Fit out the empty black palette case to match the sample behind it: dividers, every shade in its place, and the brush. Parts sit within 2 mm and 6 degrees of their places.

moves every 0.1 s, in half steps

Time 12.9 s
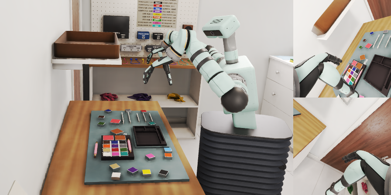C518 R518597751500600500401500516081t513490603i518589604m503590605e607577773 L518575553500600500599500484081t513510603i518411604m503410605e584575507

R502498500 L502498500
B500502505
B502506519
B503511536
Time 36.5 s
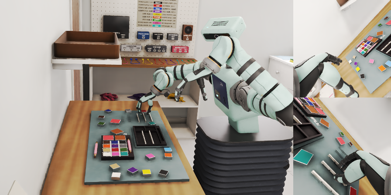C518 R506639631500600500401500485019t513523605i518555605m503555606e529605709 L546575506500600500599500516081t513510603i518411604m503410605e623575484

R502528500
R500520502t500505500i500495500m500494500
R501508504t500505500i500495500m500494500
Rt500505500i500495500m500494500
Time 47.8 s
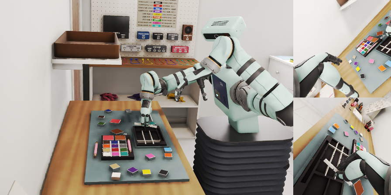C518 R509634579500597523486522404001t513531605i518544606m504545606e524610659 L546575506500600500599500516081t513510603i518411604m503410605e623575484

R517512439505454497500
R513512456503468497500
R511508473502478498500
R506502489500488500500
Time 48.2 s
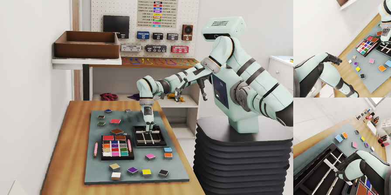C518 R512637568497596526513526404001t513531605i518544606m504545606e527608646 L546575506500600500599500516081t513510603i518411604m503410605e623575484

hold
hold
R501508506493506495500
R499516506487508488500
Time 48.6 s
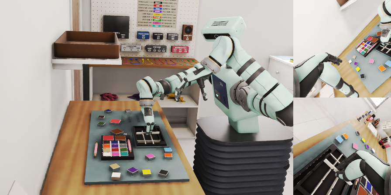C518 R512638567498597524513524404001t513531605i518544606m504545606e528609646 L546575506500600500599500516081t513510603i518411604m503410605e623575484

R499512506490506492500
R501506504497502497500
R504502501500496498500
R504500499500494500500
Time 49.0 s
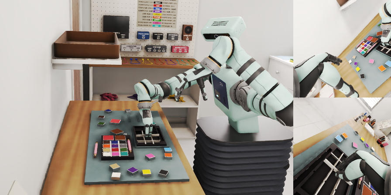C518 R512640568503598520513520403001t513531605i518544606m504545606e528612648 L546575506500600500599500516081t513510603i518411604m503410605e623575484

R500500500500494502500
R498500500499496504500
R498500502499500504500
R501500504499504504500
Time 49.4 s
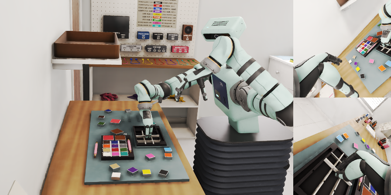C518 R511641567500598520515520403001t513531605i518544606m504545605e528612647 L546575506500600500599500516081t513510603i518411604m503410605e623575484

R502498502495508503500
R502498502490508502500
R501498506479504498500e497518531
R500500510471500496500e494522548
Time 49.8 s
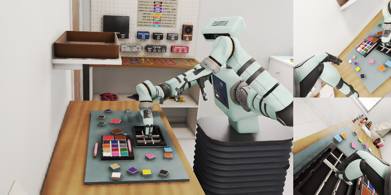C518 R511641567500599511511511401001t513531605i518544606m504545605e528615652 L546575506500600500599500516081t513510603i518411604m503410605e623575484

R500502510471498496500e501528543
R502504508476498495500
R503502505485500497500
hold
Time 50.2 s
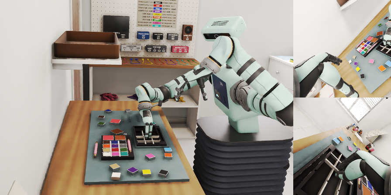C518 R512642568502600494511494401001t513531605i518544606m504545605e529621659 L546575506500600500599500516081t513510603i518411604m503410605e623575484

R500498502
hold
hold
R502498502t501502500
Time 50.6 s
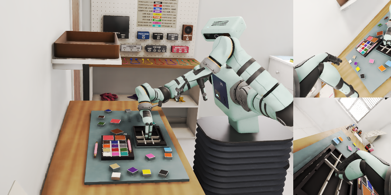C518 R511642568502600494511493401001t513531605i518544606m504545605e529621659 L546575506500600500599500516081t513510603i518411604m503410605e623575484

R500500502500500498500t500501500i500499500
R500500502t500499500i500501500m500501500
Ri500501500m500502500
R503498503t500498500i500503500m500502500
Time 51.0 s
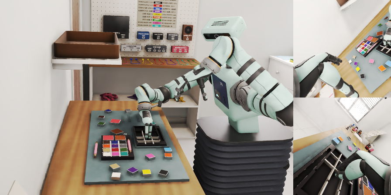C518 R511643568503600494511493401002t513530605i518543606m504546605e529621659 L546575506500600500599500516081t513510603i518411604m503410605e623575484

Rt500497500i500507501m500503500
Rt500494500i500510500m500507500
R500494502t500490500i500510499m500508500
R502482502t500490500i500509499
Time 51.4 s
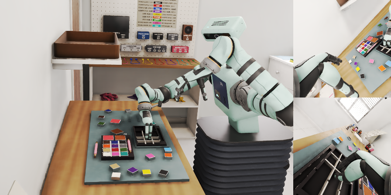C518 R511643568503600494511493401014t513525605i518550606m504552605e529621659 L546575506500600500599500516081t513510603i518411604m503410605e623575484

R503468503500500502500t500496499i500505499
R504464520500510502500t500502500i500502500
R504466538502524500500
R503478563502542498500t500503500
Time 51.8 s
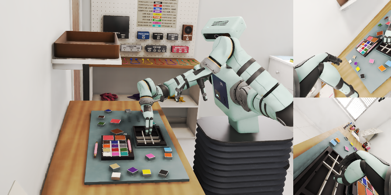C518 R512636572502600494502494400021t513522605i518555605m504555605e527619664 L546575506500600500599500516081t513510603i518411604m503410605e623575484

R503490581502556500500
R505496589504560499500
R505498591503560497500e506508574
R505498591503562497500e509506570
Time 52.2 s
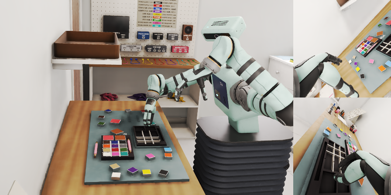C518 R512635591500600495459496409019t513523604i518555605m504555605e527621682 L546575506500600500599500516081t513510603i518411604m503410605e623575484

R505498591503562497500e508496564
R504498591504562499500
R504498591504562499500
R504498591506562499500
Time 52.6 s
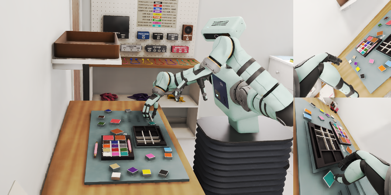C518 R513635608499600496426497433019t513523604i518555605m504555605e529619696 L546575506500600500599500516081t513510603i518411604m503410605e623575484

R505502589505562497500
R503510579503554497500
R502516565504546499500
R502514549504534499500
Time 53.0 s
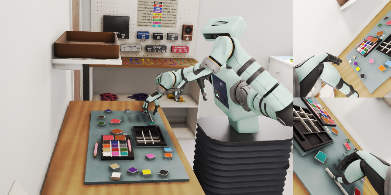C518 R514637627499600498403499474019t513523604i518555605m504555605e530613706 L546575506500600500599500516081t513510603i518411604m503410605e623575484

R501508534504522499500e505496513
R502504518504512499500
hold
hold
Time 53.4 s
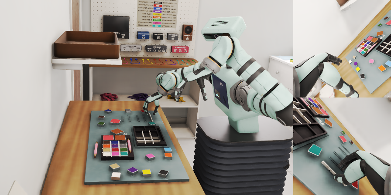C518 R514639632500600500401500485019t513523604i518555605m504555605e531612708 L546575506500600500599500516081t513510603i518411604m503410605e623575484

hold
hold
R500512502t500502500i500497500m500497500 L500518508t500498501i500502501m500503500
R500526502t500504500i500495500m500495500 L497544513500502500500t500492501i500508501m500508500
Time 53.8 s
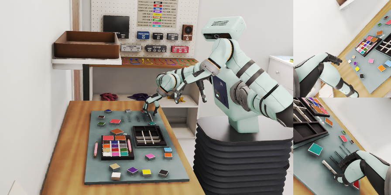C518 R514641632500600501401500485017t513524604i518554606m504553606e531613708 L546579507500600500599500516081t513509604i518412605m503412605e623576484

R502522502t500504500i500494500m500495500 L490574521500504500500t500489501i500511501m500512500
R502510502t500504500i500494500m500494500 L487598525500504500500t500487500i500512500m500512500
Rt500504500i500494500m500494500 L486606530500506500500t500489500i500511500m500512500
Rt500504500i500494500m500494500 L484608532500506502500t500499500i500501500m500501500
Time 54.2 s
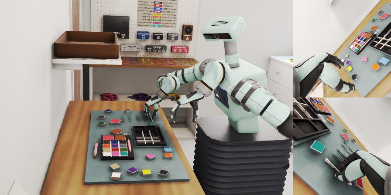C518 R514644632500600501401500485006t513529604i518547606m504547606e533616708 L543598511501600500599499513057t513495604i518426605m504426605e625585483

R502498502498500500500t500504500i500494499m500494499 L483608534500506502500t500498500i500501500m500502500e498548500
Rt500504500i500498499m500500499 L481606537500508500500t500495500i500504500m500504500e488544501
Rt500501500i500498499m500498499 L480602539500508500500t500495500i500504500e484540499
L478598542500508502500t500496500i500504500e476540501
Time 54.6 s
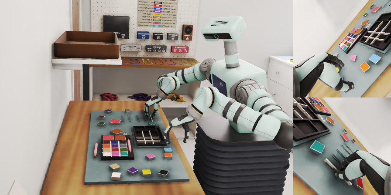C518 R514644632499600500401500485001t513531605i518545606m504545606e533617708 L538625520501600500600499507049t513491605i518430606m504430605e624594483

L477584544500508502500t500499500i500500499m500501500e464544504
R502496502 L477566544500508502500t500499500i500501500m500501500
R503482503t500501499 L479542537500506502500
R502466500500498500500 L486520530500506502500
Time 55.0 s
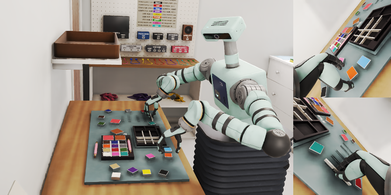C518 R514642632500600500401500485001t513530605i518544605m504544606e533616708 L533638529500600500600500501047t513490605i518431605m504431605e616603484

R501460485502488498500 L494504518
R501466469503474497500 L499498504
R499470447507458494500
R497474431509444494500
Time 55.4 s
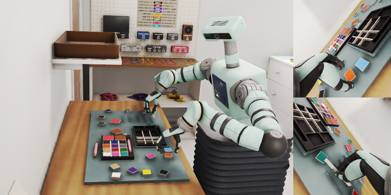C518 R513635623503600505408504461001t513530604i518544605m504544606e528612703 L532639530500600500600500500046t513490605i518431606m504431605e614604484

R496484423509438494500e488524437
R497492421507438492500
R497496421507436492500
R498498423507436494500
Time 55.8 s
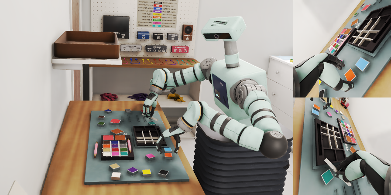C518 R512634605504599514437513423001t513530604i518544605m504544606e525615688 L532639530500600500600500500046t513490605i518431606m504431605e614604484

R498498423507436494500e495510421
R498498423507436494500e496504417
R499498422507438494500e499496412
R500500424507438494500e503490411
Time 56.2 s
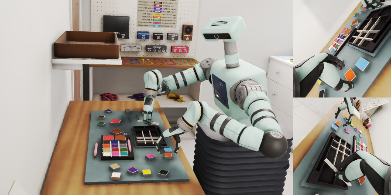C518 R511634588501598522480521404001t513530604i518544605m504544606e524615670 L532639530500600500600500500046t513490605i518431606m504431605e614604484

R500506433507444494500e509490418
R500512445505454497500
R500512461503466497500e506486452
R501508475502478500500e500478471
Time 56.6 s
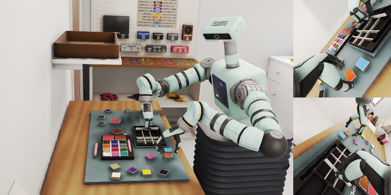C518 R511636577498597526510526404001t513530604i518544605m504544606e525611655 L532639530500600500600500500046t513490605i518431606m504431605e614604484

R500502490500490500500
hold
hold
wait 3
L503496503
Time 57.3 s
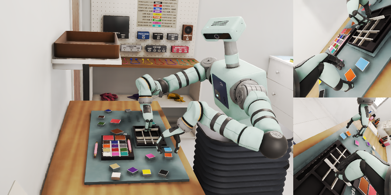C518 R510637576496597525514526404001t513530604i518544605m504544606e525610654 L532639530500600500600500500046t513490605i518431606m504431605e614604484

L505494503
hold
hold
hold
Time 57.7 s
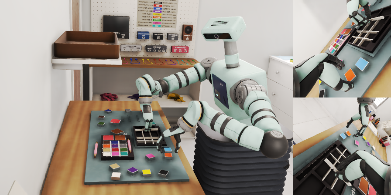C518 R510637576496597525514526404001t513530604i518544605m504544606e525610654 L532638530500600500600500500046t513490605i518431606m504431605e614604484

R503506503494500499500 L500514502t500495500i500505500m500505500
R503514505489498498500 L498528500
R501512506 L498522500i500505500m500505500
R503506503498500498500 L500510502t500496500i500506500m500505500
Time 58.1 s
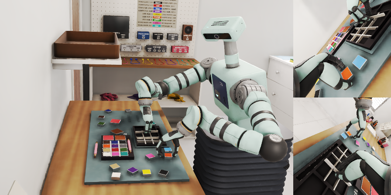C518 R510640576497598521515521403001t513530604i518544605m504544606e526613656 L532643530500600500600500500036t513486605i518437606m504437605e615608485

R502502500498498498500 Lt500496500i500506500m500505500
R502500498500494500500 Lt500496500i500506500m500505500
R500500500500494502500 Lt500496500i500506500m500505500
R498500502498496502500 Lt500498500i500502500m500505500
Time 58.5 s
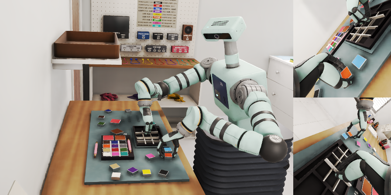C518 R510641576496598520519521404001t513530604i518544605m504544605e526614655 L532644530500600500600500500028t513483605i518443606m504442606e615608485

R500500502499500504500 Li500502499m500501499
R500498502499502506500 Lm500499499
R502498502495506505500
R502498502490510500500
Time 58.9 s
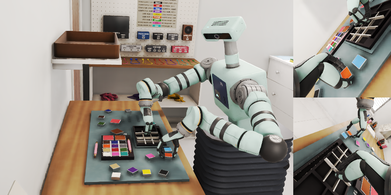C518 R510641575494598518515519403001t513530604i518544605m504544605e526615656 L532644530500600500600500500028t513483605i518443605m504442605e615608485

R501498506479506496500
R502500510471500496500
R502502510471498496500
R502504508477498497500
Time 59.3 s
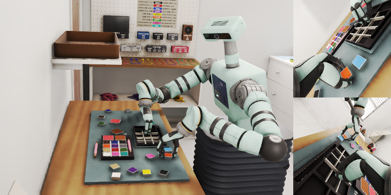C518 R510642576497600498515499401001t513530604i518544605m504544605e529623663 L532644530500600500600500500028t513483605i518443605m504442605e615608485

R501502506487498499500
R501500504496500499500
hold
hold
hold
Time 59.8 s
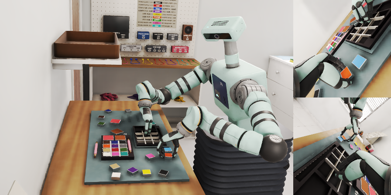C518 R510642576498600494515495401001t513530604i518544605m504544605e530625665 L532644530500600500600500500028t513483605i518443605m504442605e615608485

hold
R502498502
hold
R502498502
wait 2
